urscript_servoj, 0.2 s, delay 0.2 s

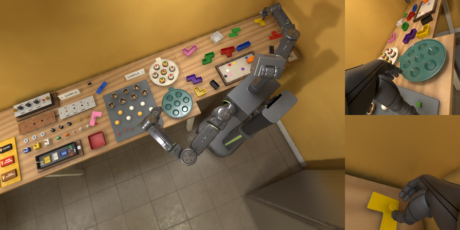R joints 56 81 -63 53 73 -48 28, 451 -740 873, 0 0 -100, 65 -76 0, 28, tips 13 20 105, 17 60 105, 3 60 105, -7 27 56, -16 28 53. L joints 103 104 -95 101 121 -81 -63, 352 469 973, 0 0 -100, -50 87 0, 81, tips 13 10 103, 18 -89 104, 3 -90 105, -11 -90 102, -24 -88 86. Torso joints 662. Base. Camera -2 586 2175, 24 -15 -96, -66 -75 -5
servoj([0.9829, 1.4144, -1.1027, 0.9310, 1.2800, -0.8306, 0.4849]) # right
rq_move(167) # right
set_thumb([0.013, 0.020, 0.105]) # right
set_index([0.017, 0.060, 0.105]) # right
set_middle([0.003, 0.060, 0.105]) # right
set_ring([-0.007, 0.027, 0.056]) # right
set_little([-0.016, 0.028, 0.053]) # right
servoj([1.8047, 1.8111, -1.6618, 1.7572, 2.1168, -1.4137, -1.1053]) # left
rq_move(0) # left
set_thumb([0.013, 0.010, 0.103]) # left
set_index([0.018, -0.089, 0.104]) # left
set_middle([0.003, -0.090, 0.105]) # left
set_ring([-0.011, -0.090, 0.102]) # left
set_little([-0.024, -0.088, 0.086]) # left
set_torso([0.662])
set_base([0.000, 0.000, 0.0000])

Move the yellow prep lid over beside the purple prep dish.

servoj([0.9350, 1.3785, -1.1169, 0.8923, 1.2868, -0.7682, 0.4973]) # right
rq_move(166) # right
set_thumb([0.013, 0.019, 0.105]) # right
set_index([0.018, 0.060, 0.105]) # right
set_middle([0.003, 0.061, 0.105]) # right
set_ring([-0.008, 0.027, 0.056]) # right
